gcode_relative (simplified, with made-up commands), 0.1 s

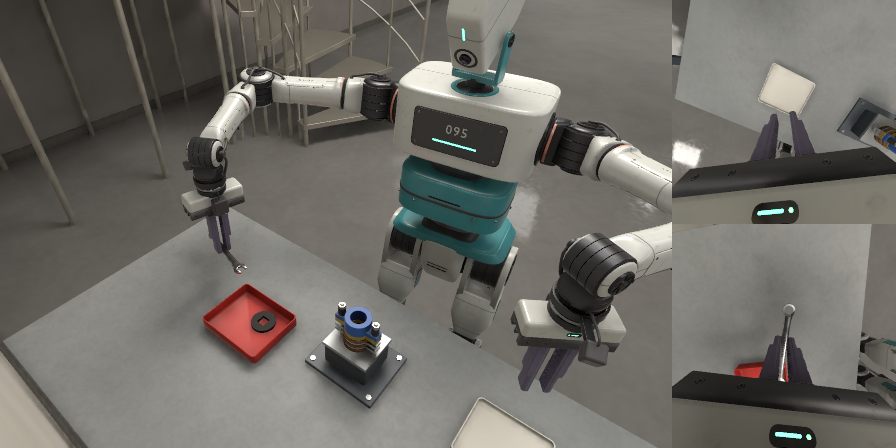R 477 -429 948, 2 0 -100, -93 37 -2, 12. L 521 300 1043, 0 0 -100, 45 -89 0, 22. Base. Camera 1011 228 1671, -66 -41 -63, -53 85 1

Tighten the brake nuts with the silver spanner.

T1 G91 G1 X4.0 Y-21.9 Z-9.4 A0.2 B0.2 C4.7 S0.0
